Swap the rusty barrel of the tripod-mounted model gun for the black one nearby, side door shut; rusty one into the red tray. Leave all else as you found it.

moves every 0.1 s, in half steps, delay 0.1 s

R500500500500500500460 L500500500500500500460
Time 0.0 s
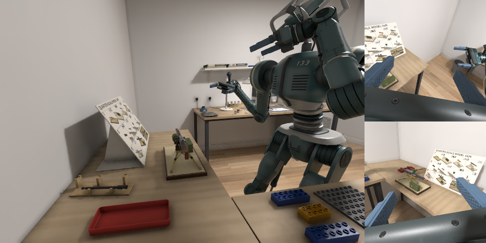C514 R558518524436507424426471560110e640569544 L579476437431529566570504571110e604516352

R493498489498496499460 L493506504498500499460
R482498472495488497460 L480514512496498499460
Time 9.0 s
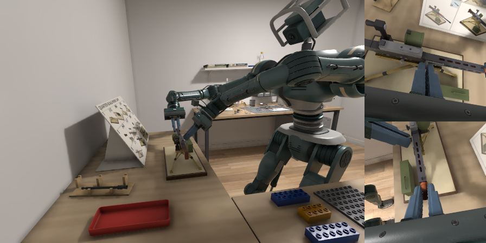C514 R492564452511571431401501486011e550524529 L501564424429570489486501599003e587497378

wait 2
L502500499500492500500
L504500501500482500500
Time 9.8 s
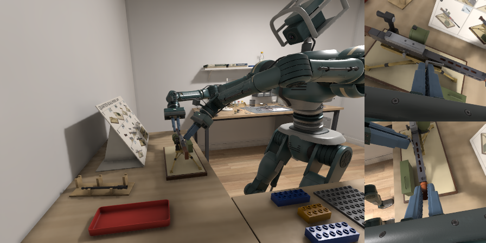C514 R492564452511571431401501486011e550524529 L503564425434570472462501592003e584498386

L508500506500466500500
R501500502 L505500505500468500500
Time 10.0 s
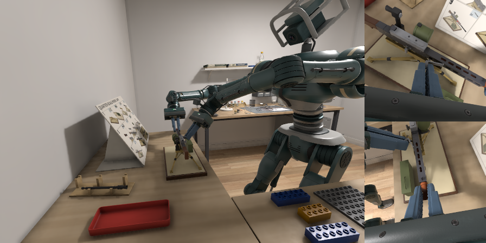C514 R492564452511571431401501486011e550524529 L504564425438570463450501587003e583499392

R500500508 L505500505500476500500
R499500519 L503500503500482500500
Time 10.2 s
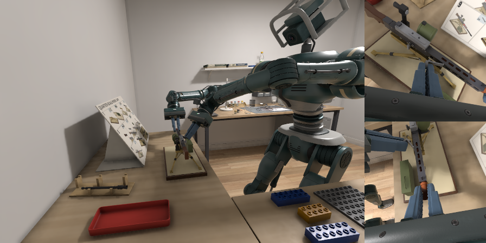C514 R492564453511571431401501486011e550524530 L504564426442570457442501581003e583500396

R494500533
R494500545
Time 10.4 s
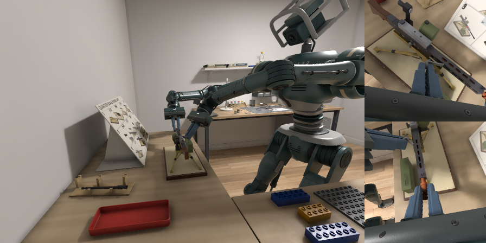C514 R492564456511571431401501486011e551524531 L504564426444570455438501579003e582501398

R492500554
R491500558
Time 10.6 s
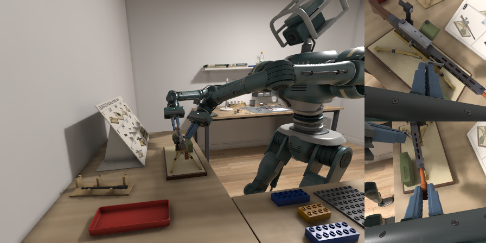C514 R491564462511571431401501486011e552524534 L504564426444570455438501579003e583500398

R492500560
R492500560
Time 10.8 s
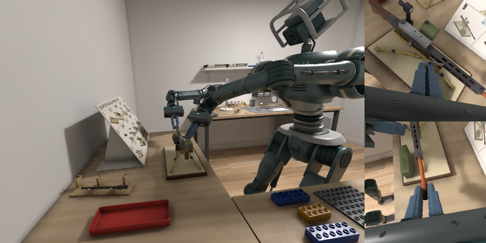C514 R490564469511571431401501486011e552524537 L504564426444570455439501579003e583500398

R492500560
R493500558
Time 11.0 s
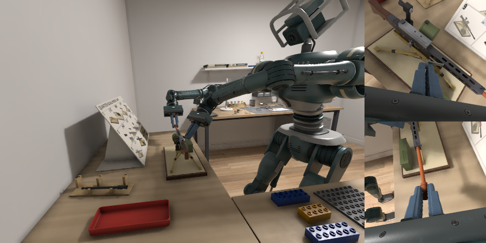C514 R489564475511571431401501486011e553523540 L504564426444570455439501579003e583500398

R493500552
R495500543
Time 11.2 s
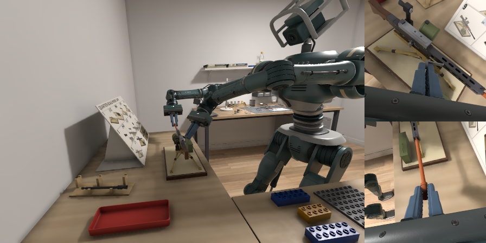C514 R488564481511571431401501486011e554523542 L504564426444570455439501579003e583500398

R496500524
hold
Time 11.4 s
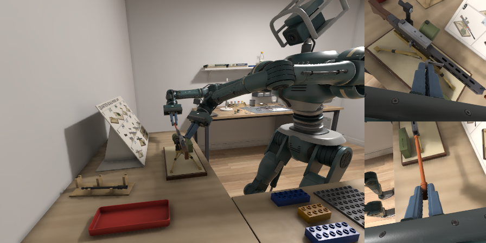C514 R488564484511571431401501486011e554522542 L504564426444570455439501579003e583500397

hold
R499496488500508500500 L500502500500498500519
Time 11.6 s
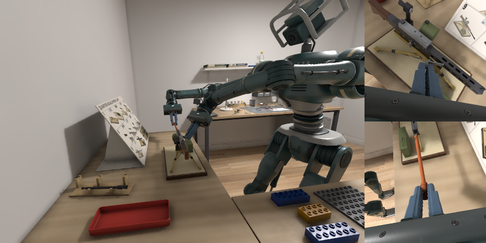C514 R488564484511571431401501486011e554522542 L504564426444570455439501579003e583500397

R500492477500520500500
R499490467500528500500 L502500499500500500500
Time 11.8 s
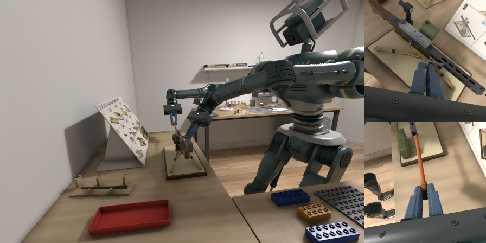C514 R488564482506572430400501493011e555523545 L504564426444570455438501578014e582501398

R499486459500534500500 L502498501
R501486456502538499500 L510486508
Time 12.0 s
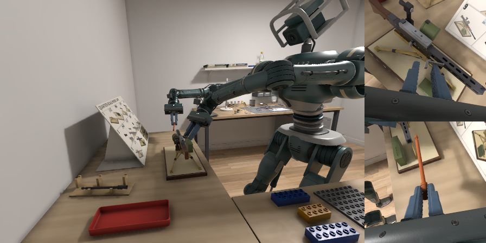C514 R488562477497572430400501505011e557523548 L504564426444570455438501579022e583500398

R499484457502538499500 L523474515
R499484457499538498500 L536466503
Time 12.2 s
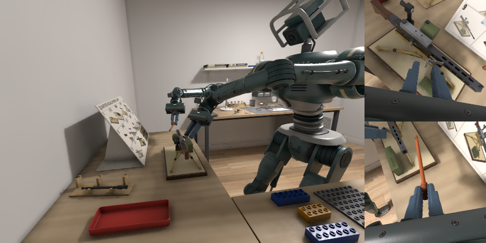C514 R488561473488572432402501519011e558523550 L507562428444570455438501579022e583498397

R499484457499538498500 L545464482
R499486457502538499500 L554464454
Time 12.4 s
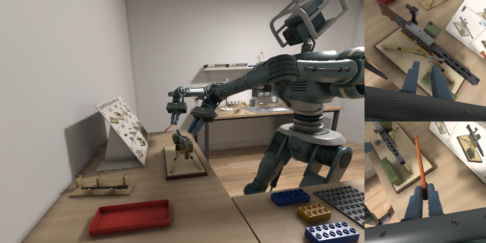C514 R488559468479572434406502533011e558522550 L511558426444570455438501579022e583494392

R501486458502538499500 L562464438
R501484458500538500500 L567464428
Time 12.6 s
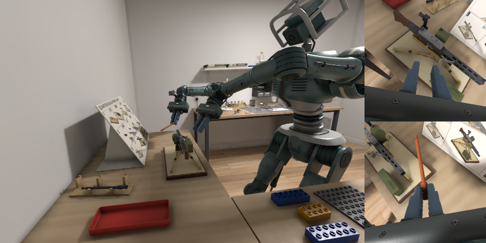C514 R488558463470573439411502546011e557521550 L518554419444569455438501579022e586490383

R501484458500538500500 L569464427
R501486458501540498500 L569464427
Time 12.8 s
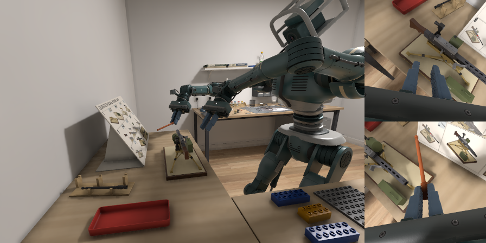C514 R488556459461573444419501558011e556520548 L526550411444570455438501579022e590486373

R500486461501540498500 L567462428e549464422
R500486461500538500500 L567462426e558460424
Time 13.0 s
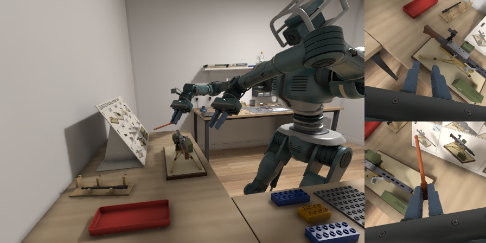C514 R488554454454574451428502569011e554519544 L533545404444570455438501579022e596482364

R502486460500538500500 L569464427
R504488462501540498500 L569466427
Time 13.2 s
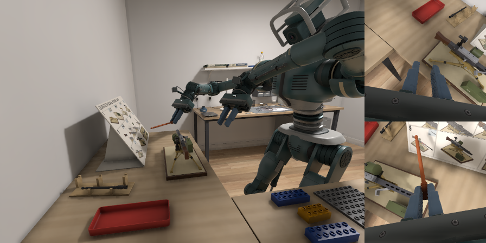C514 R488553450448574458438501579011e552519539 L540541396444570455438501579022e603478356

R503484460501540498500 L567464426
R504484462502538499500 L569464425
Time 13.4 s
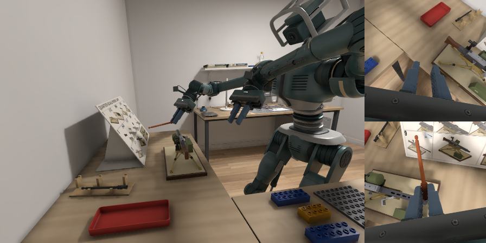C514 R489551446442575466451501587011e550518532 L548537388444570455438501579022e612477348

R504486462500538500500 L567464428e595486437
R504486462500538500500 L566464430e601492443
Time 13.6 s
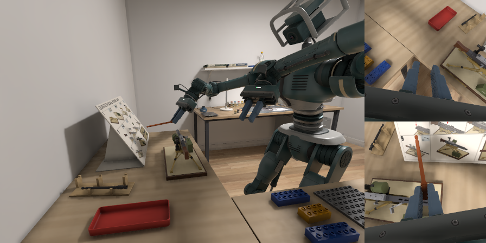C514 R489550441438575475464501593011e548518525 L555533380444570455438501579022e622475341

R506488461501538498500 L563466435e601502452
R506490461501538498500 L550474447e585510462
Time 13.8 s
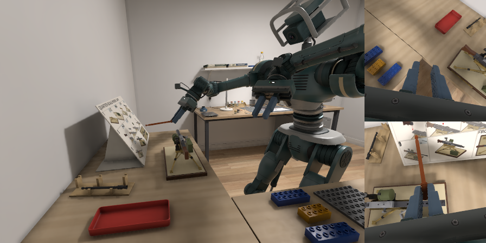C514 R489548437436575485478501597011e547517516 L562529373444570455438501579022e633475335

R508492461500538500500 L535482461e562510477
R508496462500538500500 L518490481
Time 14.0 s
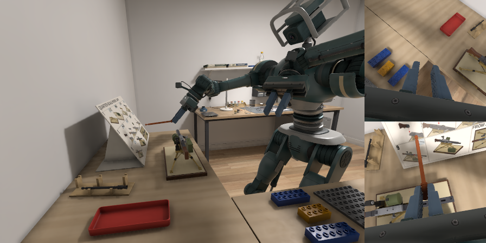C514 R490548433434575494492501600011e547516507 L566527368444570455438501579022e641477332

R506498463501536498500
R506500463501536498500e512474416
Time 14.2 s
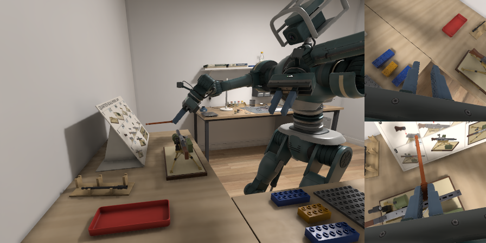C514 R491547429435576504506500600011e548515498 L567527367444570455438501579022e642477332

R509500464500534500500e515470419
R507498471500526500500e516472436
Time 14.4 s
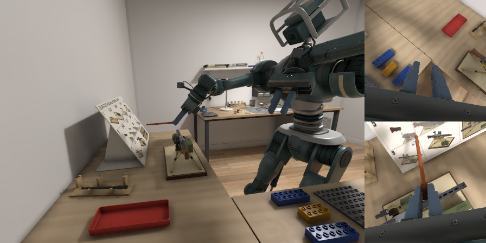C514 R491547425436576513519500598011e549512489 L567527367444570455438501578022e642477332

R505500480499518498500e514482453
R502500491500510500500e508492477
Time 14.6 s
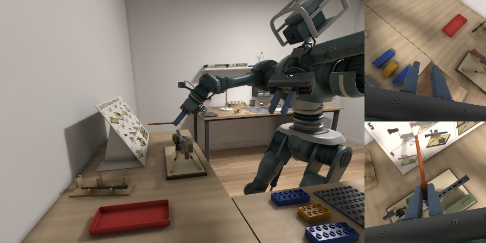C514 R492547423438576517527500596011e551510484 L567527367444570455438501578022e642477332

Re502498491
hold
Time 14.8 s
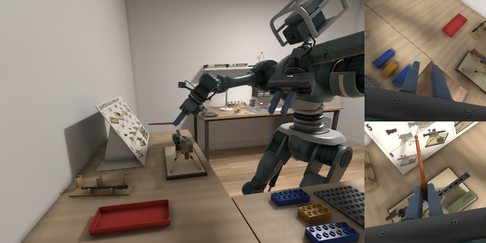C514 R492547422438576519528500596011e551509483 L567527367444570455438501578022e642477332

hold
B501500501
B505498508
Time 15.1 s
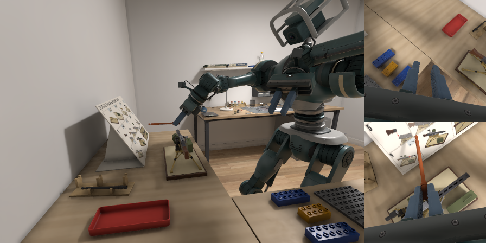C514 R492547422438576518528500596011e551509482 L567527367444570455438501578022e642477332

B514493520
B524489535
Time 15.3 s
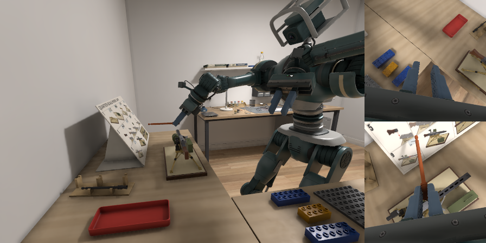C514 R491547420437576517526500596011e548509480 L567527366445570454437501577022e642477332

R498504499 B534485548
B541483559
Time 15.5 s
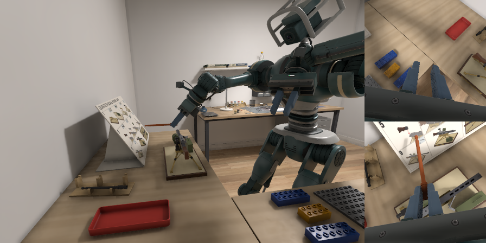C514 R487547411436576513521500598011e539509473 L566527362448570451432501573022e644477332

B547481567
B550480571
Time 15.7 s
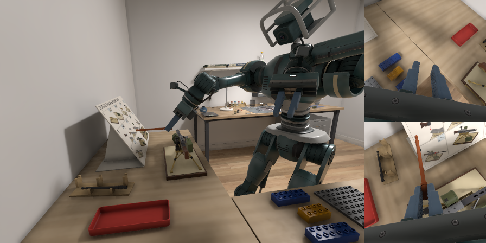C514 R483547396435576507511500599011e528509462 L566527355453570446426501567022e646477333

B550480572
B548480570
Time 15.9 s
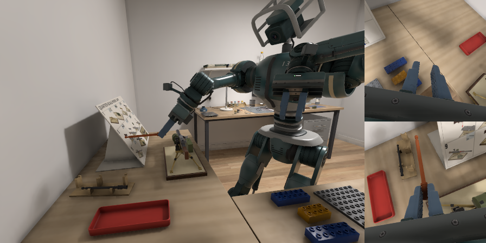C514 R479547378435576500500500600011e517509449 L566527347459570441419501558022e648477334

B545482564
B539484556
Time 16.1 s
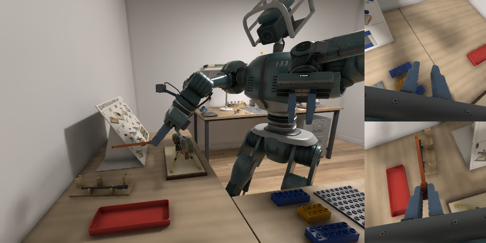C514 R478547361435576494490500599011e508509436 L567527339466570437413501549022e650477335

B531487546
B522490533
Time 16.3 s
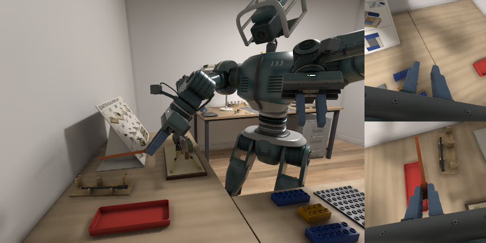C514 R477547348436576488482500598011e502509426 L569527333471570435409501542022e652477335

B512495518
R501498502
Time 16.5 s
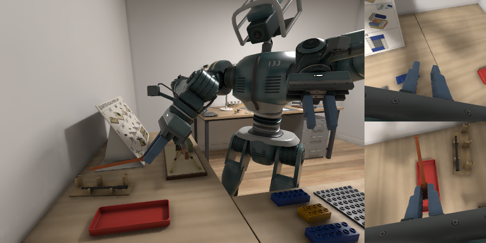C514 R478547340437576486477500597011e500509422 L570527329474570434407501538022e653477336

hold
hold
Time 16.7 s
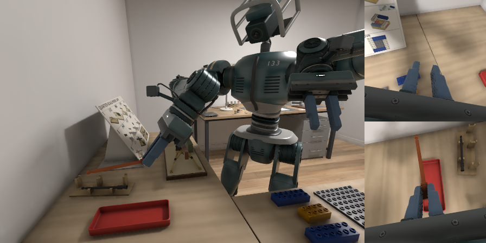C514 R478547340437576485477500597011e500509422 L570527329474570433407501538022e653477336

hold
hold
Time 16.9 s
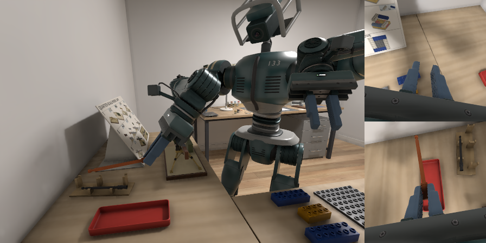C514 R478547340437576485477500597011e500509422 L570527330474570433407501538022e653477336

hold
hold
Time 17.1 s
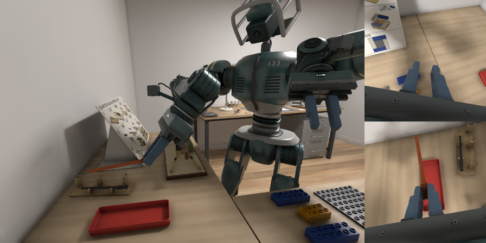C514 R478547340437576485477500597011e500509422 L570527329474570433407501538022e653477336

R500520500
R500544500
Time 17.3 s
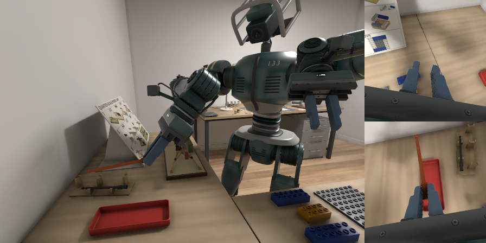C514 R478549340437576485477500597011e500510422 L570527329474570433407501538022e653477336

R502564501
R502570501e504520499
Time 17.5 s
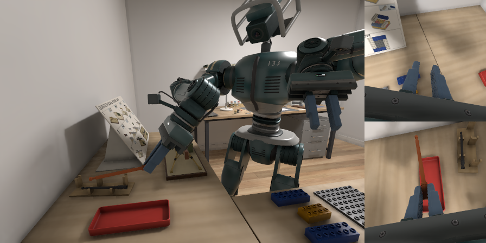C514 R478556340437576485477500597011e500514422 L570527329474570433407501538022e653477336

R501562502e504516499
R501544502500502500500e506514498
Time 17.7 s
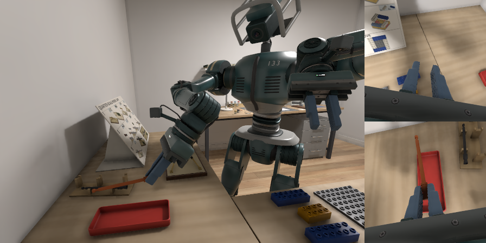C514 R478563341437576485477500597011e501515422 L570527329474570433407501538022e653477336

R502524501
hold
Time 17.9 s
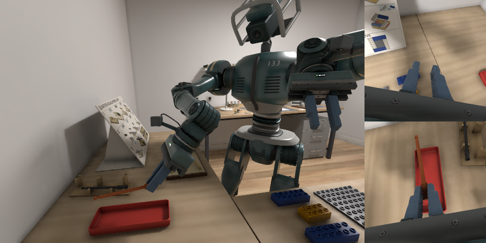C514 R479566341437576486478500598011e502516422 L570527329474570433407501538022e653477336

hold
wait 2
R498522501
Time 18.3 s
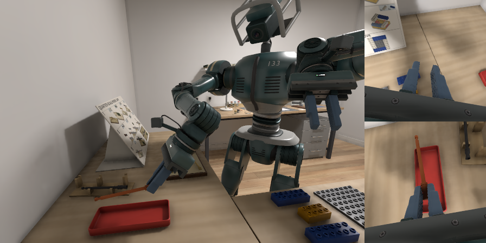C514 R479566341437576486478500598011e502516422 L570527329474570433407501538022e653477336

R499544502
R501558504
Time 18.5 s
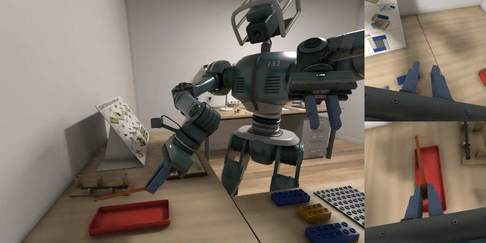C514 R479569341437576486478500598011e502519422 L570527329474570433407501538022e653477336

R501556502
R499546502
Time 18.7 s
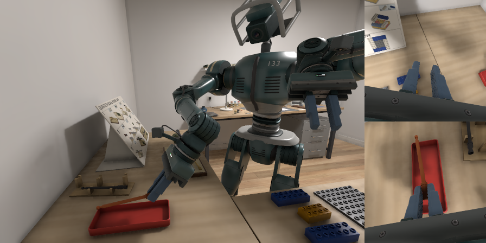C514 R479575341437576486478500598011e504522422 L570527329474570433407501538022e653477336

R500536500
R502532499
